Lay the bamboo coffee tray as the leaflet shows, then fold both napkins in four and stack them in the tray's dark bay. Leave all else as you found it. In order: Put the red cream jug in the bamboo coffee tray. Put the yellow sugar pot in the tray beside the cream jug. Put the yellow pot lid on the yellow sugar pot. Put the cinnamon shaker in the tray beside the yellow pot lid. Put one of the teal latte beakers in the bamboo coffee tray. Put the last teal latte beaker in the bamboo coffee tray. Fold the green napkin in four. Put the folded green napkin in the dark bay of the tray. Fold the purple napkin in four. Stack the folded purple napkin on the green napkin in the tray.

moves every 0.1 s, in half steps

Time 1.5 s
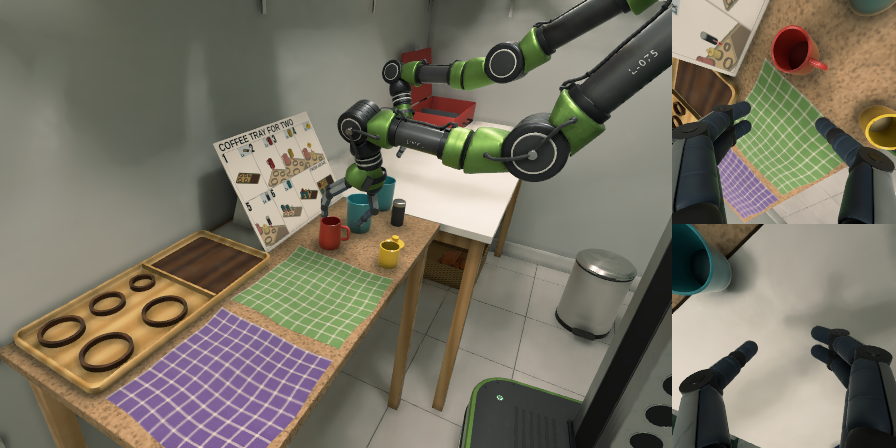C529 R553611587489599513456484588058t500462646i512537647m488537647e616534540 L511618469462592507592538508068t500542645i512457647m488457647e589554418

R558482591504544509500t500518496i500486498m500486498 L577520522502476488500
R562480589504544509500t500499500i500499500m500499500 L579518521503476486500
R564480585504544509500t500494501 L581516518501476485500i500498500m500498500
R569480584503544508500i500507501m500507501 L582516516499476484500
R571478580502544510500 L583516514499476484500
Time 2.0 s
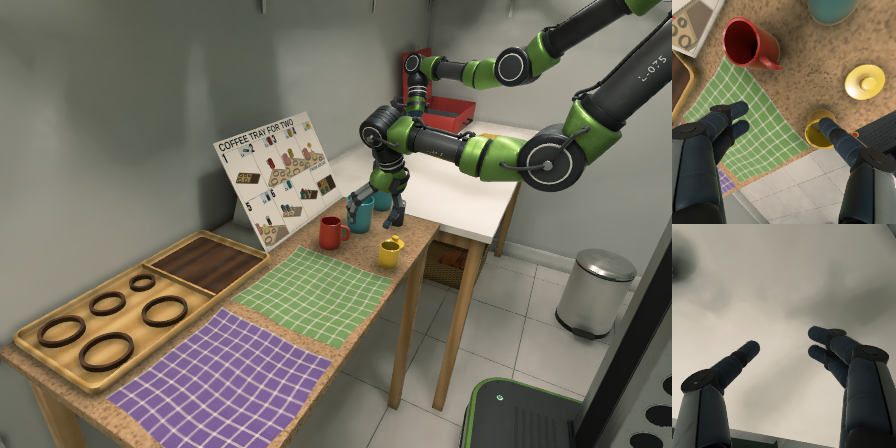C529 R567607606488597519488480597054t500464645i512535647m488535647e626537547 L528622473471596501593528525077t500548645i512453647m488453647e597558417

R575478577502544510500 L587516512499478484500
R579478573503544508500 L587514510499478481500
R583476570501544507500 L588512508499478481500
R585474567500544509500 L588510503497478480500
R586474563500544509500 L589508502494478481500
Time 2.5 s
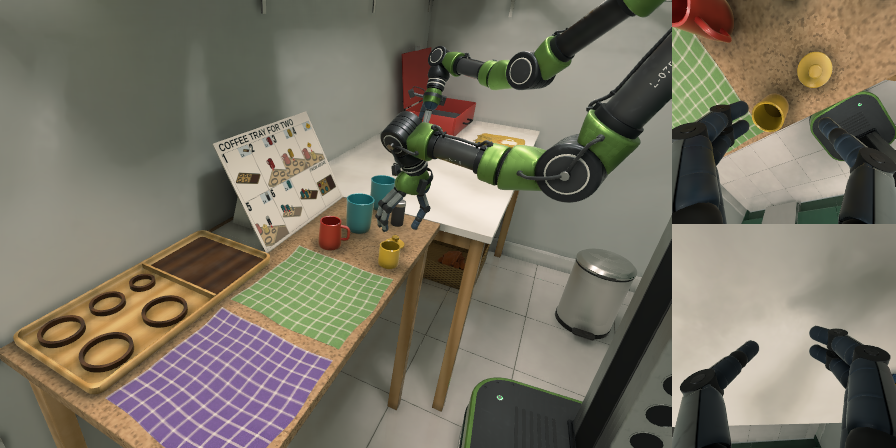C529 R584603623488597523522480596056t500463645i512536647m488536647e637540552 L547625475484599495590517540077t500548645i512453647m488453647e605562415

R588476560500544509500 L592508501494478481500
R590476556500542509500 L592506501494480481500
R592474553500542509500 L594504497493480478500
R595474547500542509500 L593502495491480477500
R595474543500540509500 L592500492491482477500
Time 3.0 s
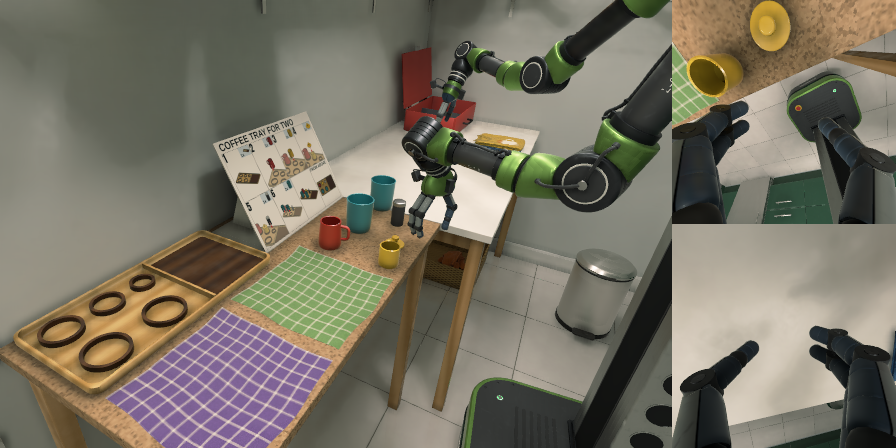C529 R604598635490596526552483584056t500463645i512536647m488536647e649543554 L567626475500599488585506553077t500548645i512453647m488453647e612564411

R593474538500540509500 L591498491491482479500
R579476530500534509500 L577496491491486482500
R560482520499526506500 L558496492494488486500
R537488511500514504500 L535498494
hold
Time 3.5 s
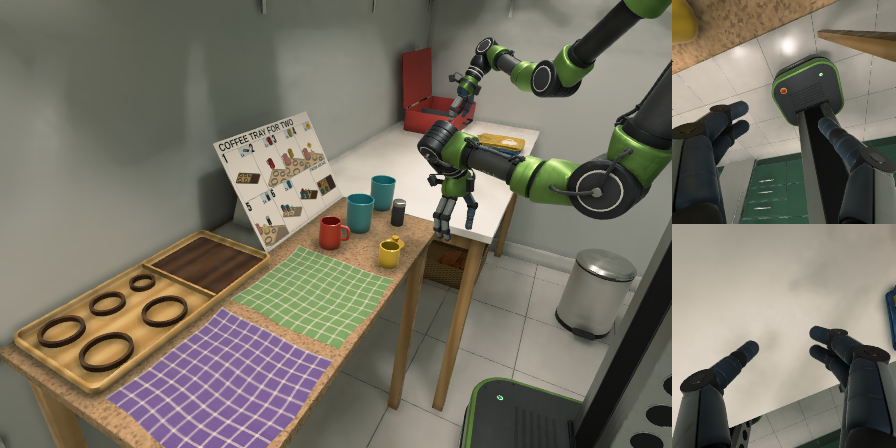C529 R617594640490596527568487572056t500463645i512536647m488536647e657545554 L581626473512598484580501560077t500548645i512453647m488453647e617566408

hold
L501498498
hold
hold
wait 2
R502494496 L502498496
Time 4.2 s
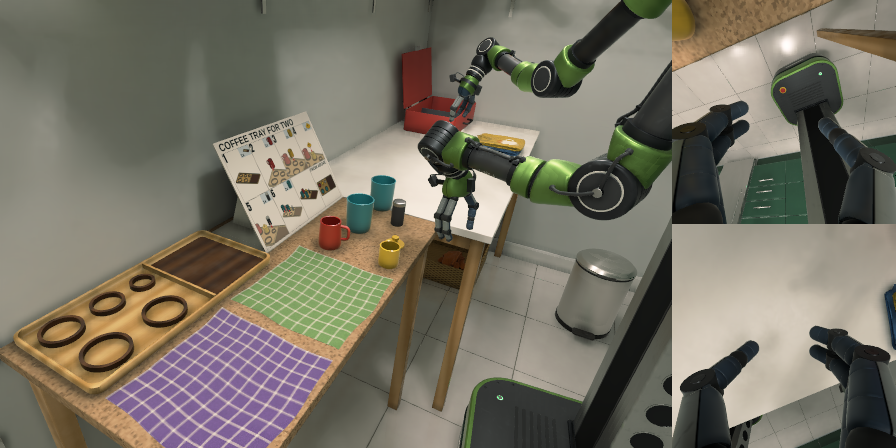C529 R618594640490596528569486572056t500463645i512536647m488536647e657546554 L581626473512598484580500560077t500548645i512453647m488453647e618566407

R503494495
hold
hold
hold
hold
B505504497
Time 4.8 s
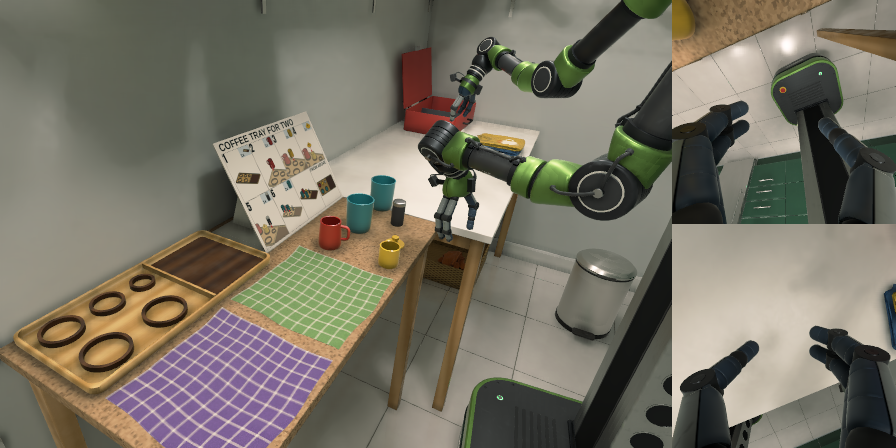C529 R618594640490596528568486572056t500463645i512536647m488536647e657546554 L581625473512598484580500560077t500548645i512453647m488453647e618566407

B512509493
B520515488
B528521484
B535526479
B541530476
